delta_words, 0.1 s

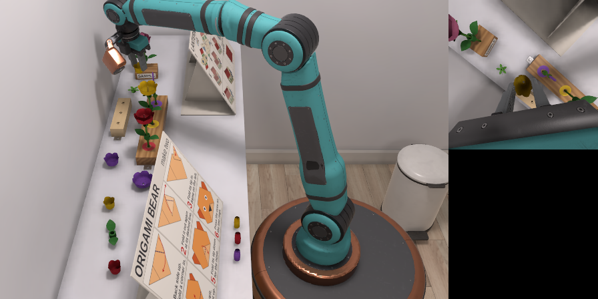R -284 883 1391, 10 98 14, 80 0 -60, 33. Base. Camera 1048, 0 67 74, 100 0 0

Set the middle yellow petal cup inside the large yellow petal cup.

R right 1 up 51 near 65 tipaway 0 close 2 B500500500
